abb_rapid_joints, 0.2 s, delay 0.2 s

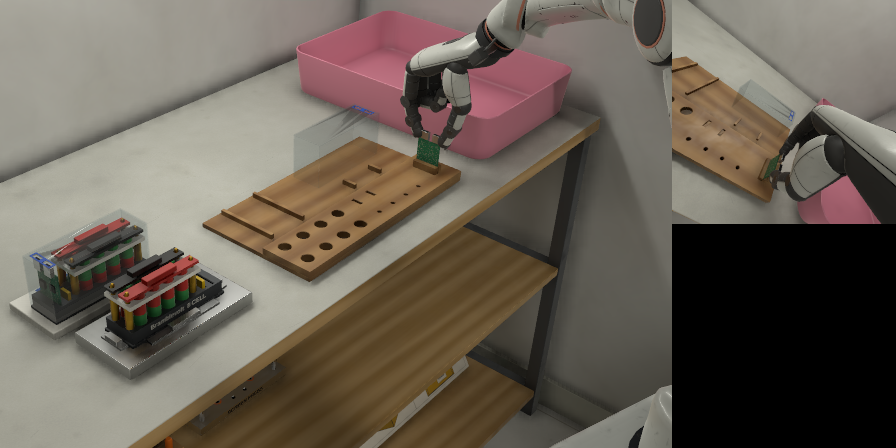R joints 20 34 79 24 47 -73, 775 -153 868, 3 1 -100, 95 30 3, 16, tips 22 40 176, 22 92 178, 9 62 100, -14 57 88, -30 57 79. Torso joints 393. Camera -343 787 1604, 70 -47 -54, -54 -84 4
MoveAbsJ [20.2,34.4,79.0,24.0,46.8,-72.6], vmax, fine, tool0;
g_MoveTo 16.2;
Set_thumb [21.7,39.6,176.4];
Set_index [21.9,92.3,178.1];
Set_middle [8.9,62.0,99.6];
Set_ring [-13.7,57.2,88.5];
Set_little [-29.8,56.6,79.5];
Set_torso [392.9];

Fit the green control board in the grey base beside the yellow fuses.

MoveAbsJ [20.2,33.7,78.3,22.7,48.2,-71.7], vmax, fine, tool0;
g_MoveTo 1.2;
Set_thumb [21.7,52.8,174.4];
Set_index [23.7,78.9,174.3];
Set_middle [9.0,62.1,92.8];
Set_ring [-14.7,58.4,81.9];
Set_little [-29.9,57.9,75.3];
